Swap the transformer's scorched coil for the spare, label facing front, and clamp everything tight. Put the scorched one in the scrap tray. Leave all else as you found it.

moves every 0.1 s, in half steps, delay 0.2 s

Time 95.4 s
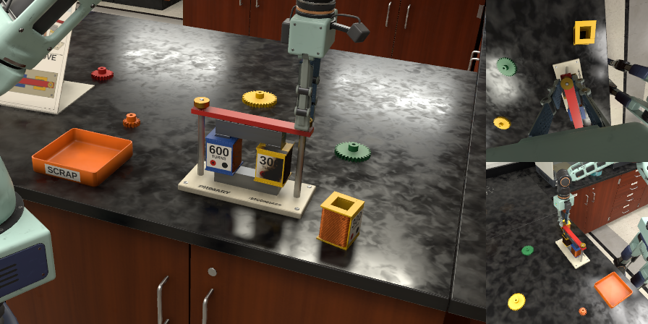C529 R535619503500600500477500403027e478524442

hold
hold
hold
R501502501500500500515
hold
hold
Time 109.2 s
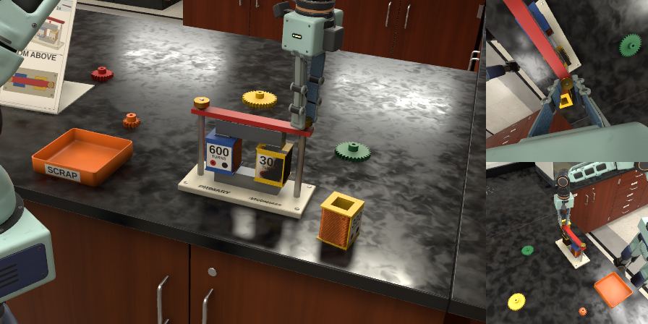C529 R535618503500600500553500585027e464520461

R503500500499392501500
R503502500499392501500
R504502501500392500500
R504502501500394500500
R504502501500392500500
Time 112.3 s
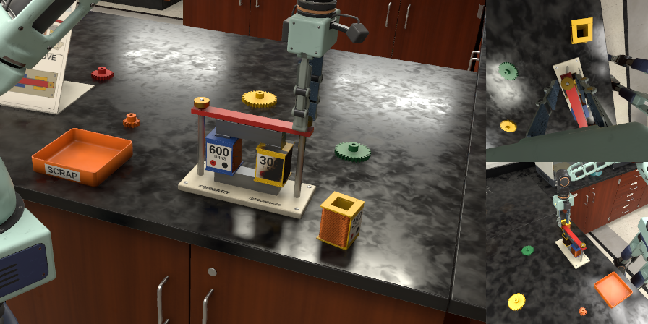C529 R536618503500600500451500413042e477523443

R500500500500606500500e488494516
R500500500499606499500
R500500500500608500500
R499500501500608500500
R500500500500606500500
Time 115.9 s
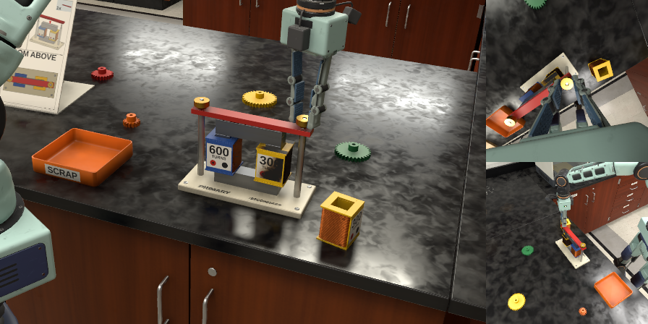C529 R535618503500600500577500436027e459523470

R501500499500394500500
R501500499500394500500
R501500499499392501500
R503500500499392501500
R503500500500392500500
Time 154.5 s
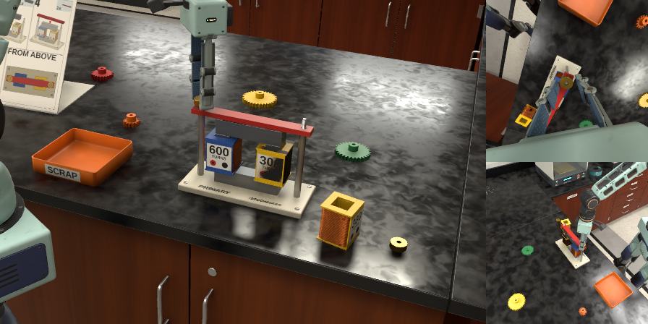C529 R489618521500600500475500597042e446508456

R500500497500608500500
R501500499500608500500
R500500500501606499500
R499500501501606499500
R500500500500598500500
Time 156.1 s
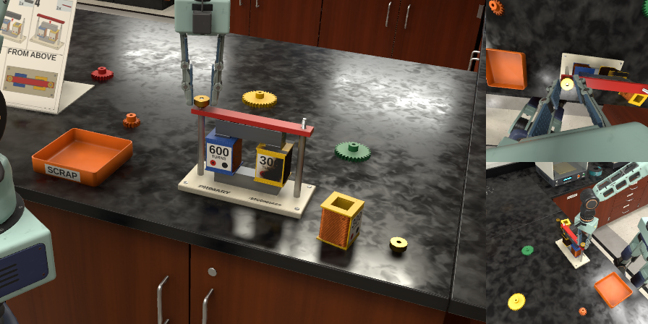C529 R488618521500600500600500503028e437509463

hold
R500500500500482500500
R500500500500450500500
R500500500500422500500
R500500500500402500500
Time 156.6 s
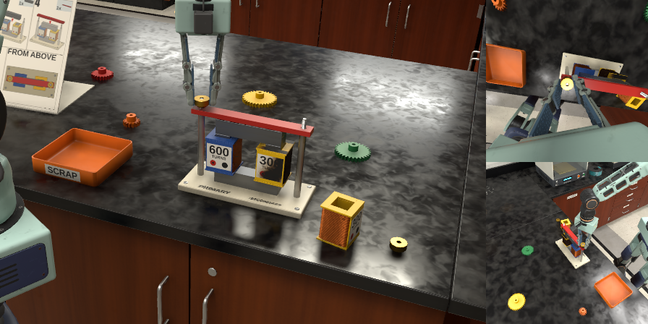C529 R488618521500600500599500514027e438509462

R501500499500396500500
R503500500500394500500
R503500500500392500500
R501500501500392500500
R503500503500392500500
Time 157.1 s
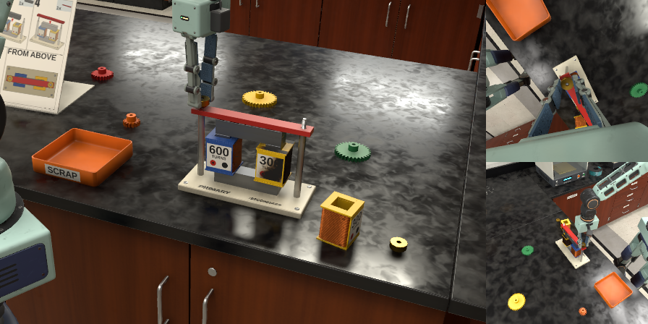C529 R488618521500600500547500588027e441508459

R503500503500392500500
R503500503499392499500
R503500503499392499500
R503500506500392500500
R503500506500392500500
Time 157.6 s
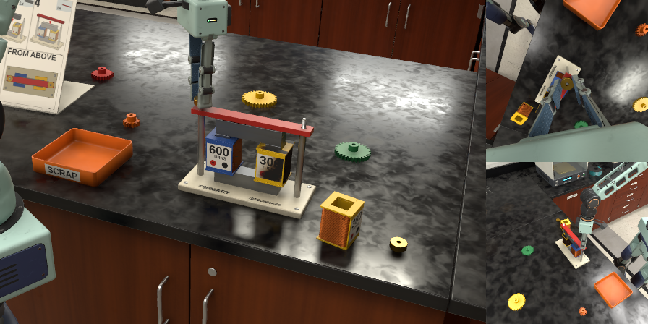C529 R488618520500600500449500586027e445508456

R503500506499392499500
R502500507500392500500
R500500506500390500500
R500500506501394499500e522504485
R500500506500392500500
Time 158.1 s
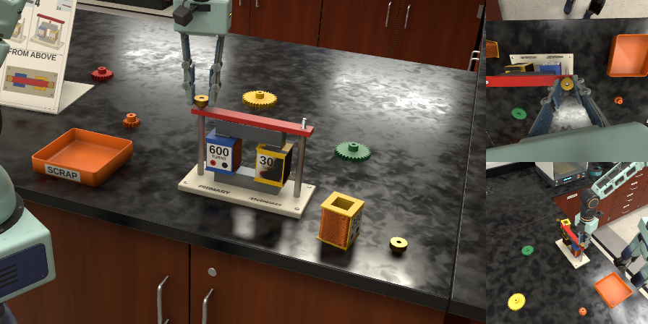C529 R489618520500600500400500501027e450509453

R499500507500390500500
R497500506501394501500
R497500506501392501500
R497500506501390501500
R497500506501390501500
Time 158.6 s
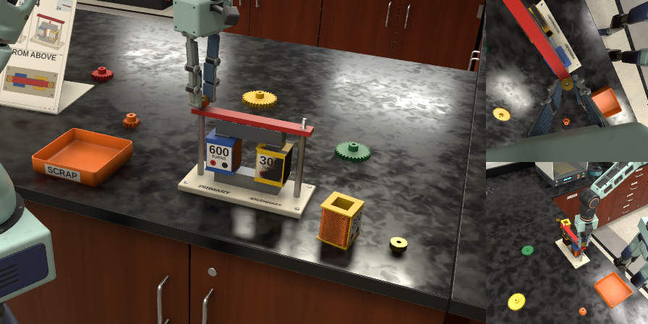C529 R489618520500600499446500416027e456510449

R496500504500392500500
R496500504500390500500
R497500503501402501500
R497500503499416501500
R497500503499440501500
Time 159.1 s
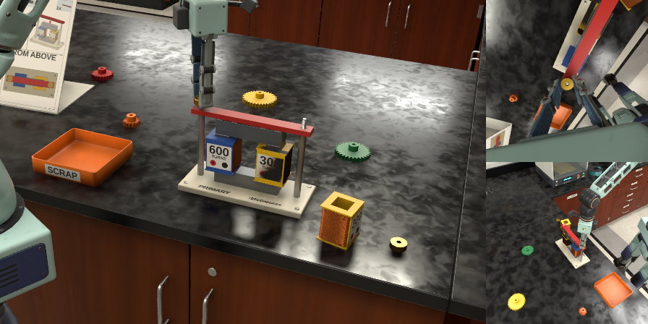C529 R489618521501600500544500410027e462512445

R497500503501472501500
hold
hold
R499500501500502500515
hold
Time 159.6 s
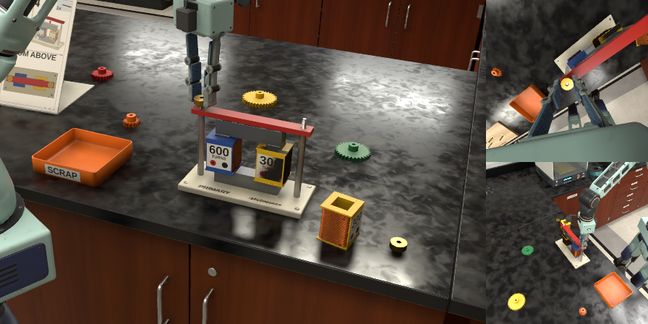C529 R489618521500600500574500432027e465514444

hold
hold
R500500500501506501500
R500500500501534501500
R499500499500566500500
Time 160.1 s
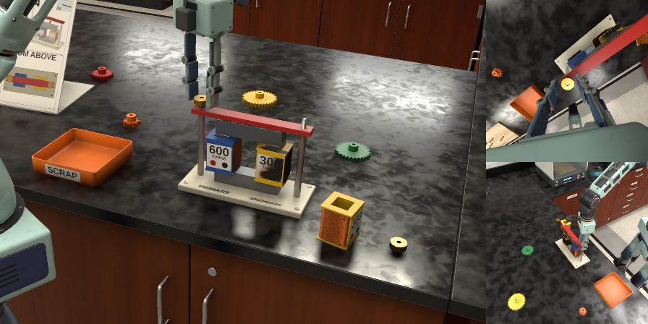C529 R489618521500600500573500431042e465514444

R499500499500590500500
R500500500500604500500
R500500500500610500500
R499500501500610500500
R500500500500608500500
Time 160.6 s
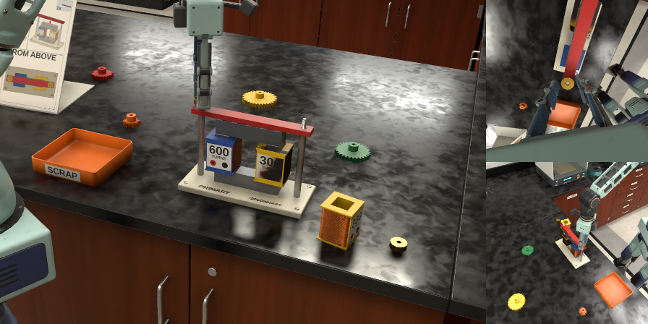C529 R489618521500600500506500400042e460511446

R500500500500608500500
R500500500500610500500
R500498500500610500500
R500500500500610500500
R500500500500608500500
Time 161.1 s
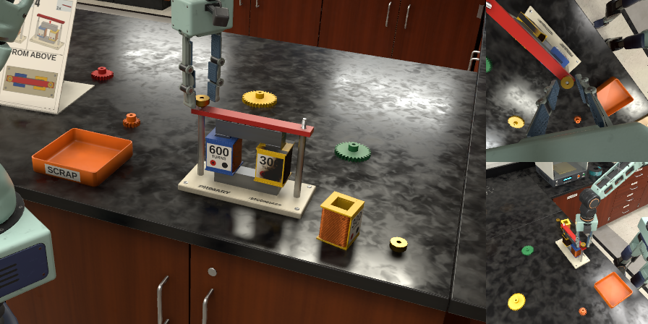C529 R488618521500600500417500444042e454509450

R500500500500608500500
R500500500500608500500
R500500500500608500500
R500500500500610500500
R500500500500610500500
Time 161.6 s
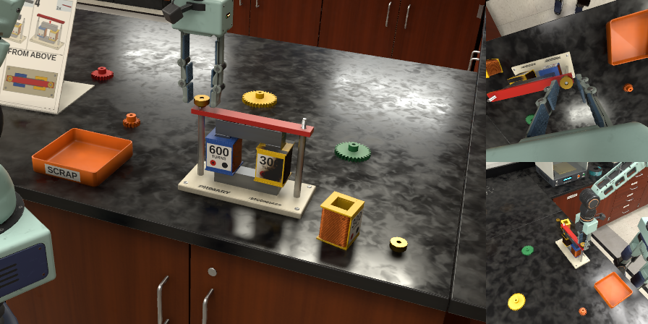C529 R488618521500600500410500543042e449508454

R500500500501606499500
R500500500501594499500
R499500499500576500500e494500503
R500500500500544500500
R501500499500516500500
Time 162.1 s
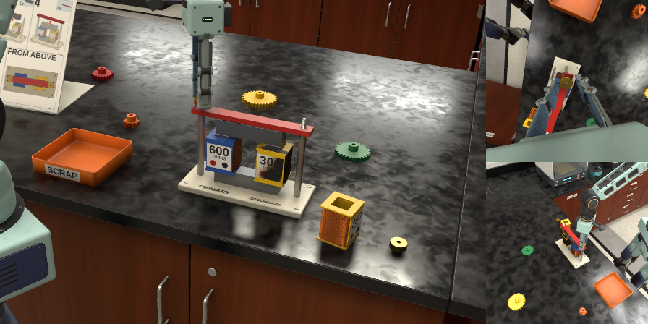C529 R488618521500600500484500599042e444508457

R500500500
hold
R500500500500500500460
R500500500500500500460
R500500500500498500460
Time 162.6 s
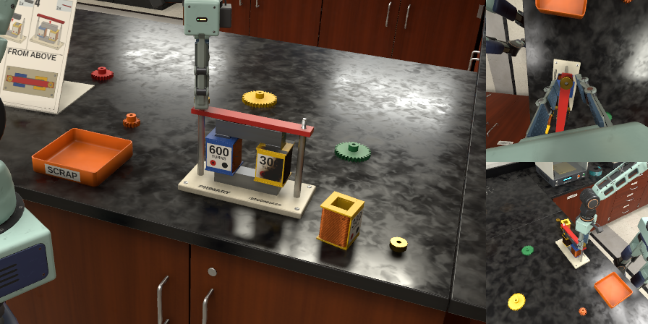C529 R488618521500600500497500600042e444508457

hold
R500500503500500500500
hold
R500500503500496500500
R500500503500468500500
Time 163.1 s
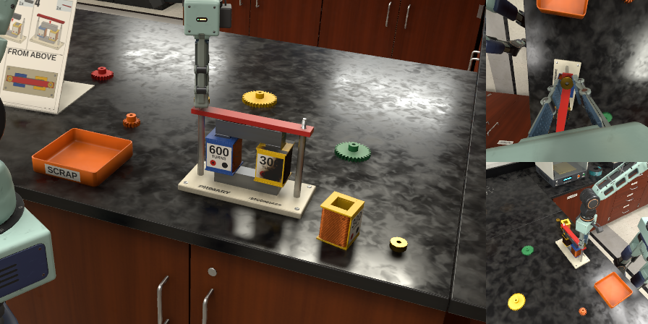C529 R488618521500600500497500600027e444508457

R500500503500438500500
R500498503500414500500
R500498503500402500500
R500498503500396500500
R500498503500394500500
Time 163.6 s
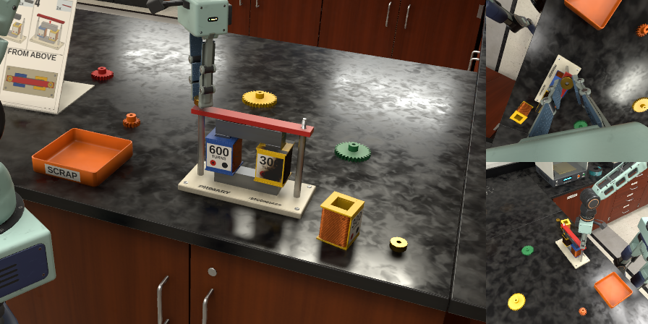C529 R488618521500600500449500586027e446508456

R500498503500394500500
R500498503499394501500
R500496503500394500500
R500496503500394500500
R500496503500396500500
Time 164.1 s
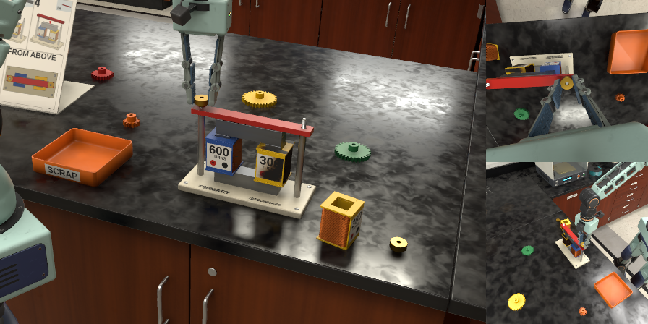C529 R488618521500600500400500504027e450509453

R500496503500398500500
R500496503500398500500
R500494503500396500500
R500494503500396500500
R500494503500396500500
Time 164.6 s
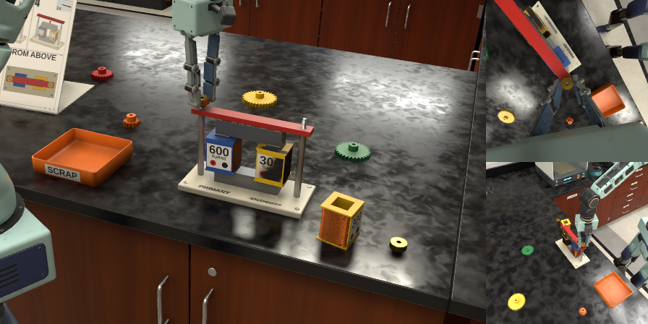C529 R489618521500600500441500419027e455510450

R500494503500396500500
R500494503500398500500
R500494503500410500500
R499498501501430501500e522510485
R500500503501460501500
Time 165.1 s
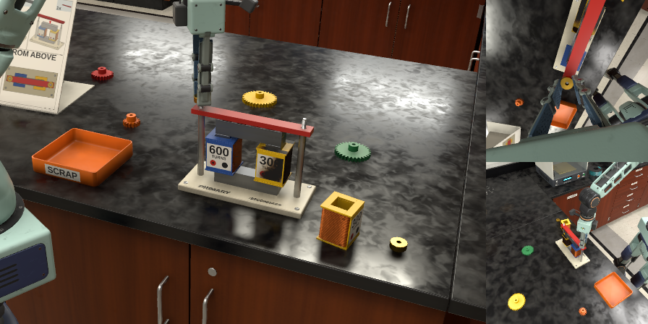C529 R489617521500600500533500406027e460511446

R500500503
hold
hold
R499486501
R499472501
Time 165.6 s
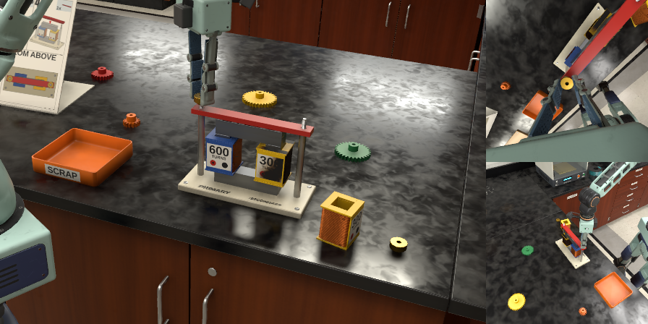C529 R489617521500600500556500417027e463513444

R499462501
R497462500499504499500
R486474492500516500500
R471492484500532500500
R457520476500554500500
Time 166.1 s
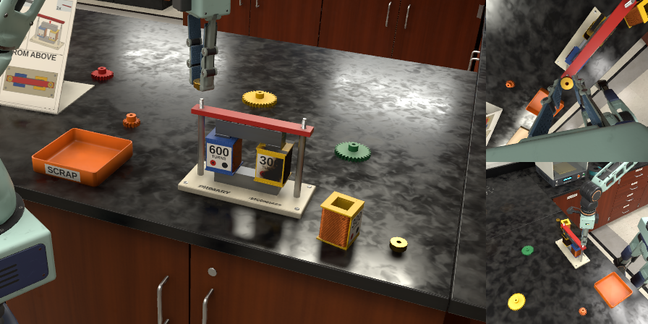C529 R488609521500600500553500415027e461511443

R444544472499572501500
R443560471499586501500
R450568472500592500500
R457570476500594500500
R461572480500596500500
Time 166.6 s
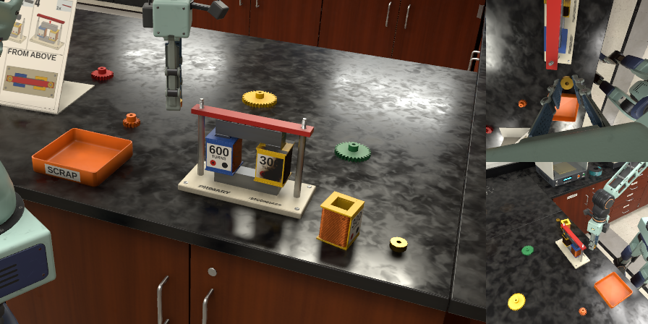C529 R475619514500600500493500400027e451506442

R464576483500594500500
R468582484500594500500
R477586487500594500500
R483588489500588500500
R489576495500570500500
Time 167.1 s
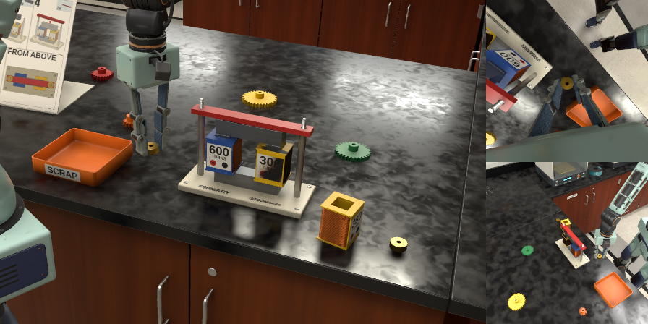C529 R465641509500600500418500443027e448507450

R494558497501550499500
R499536499501526499500
R499520499
R500514500
R500510500
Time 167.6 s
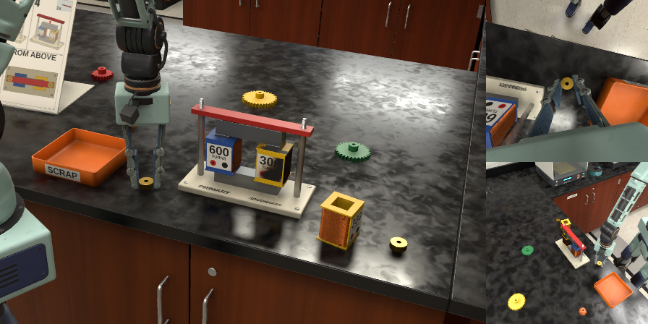C529 R463657507500600500401500489027e450513462

R500506500
hold
hold
R500502500500500500515
hold
hold
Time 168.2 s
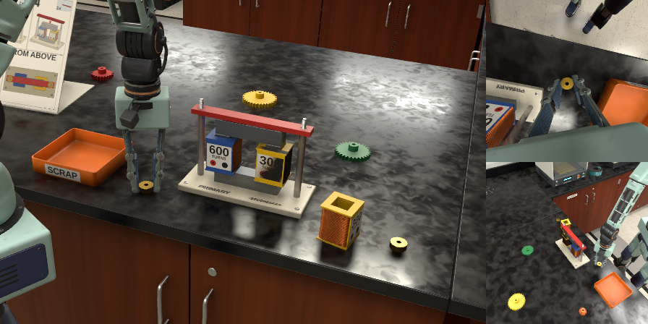C529 R463659507500600500401500488027e451514463

hold
R500488500
R500466500
R503440500500516500500
R508414500500542500500
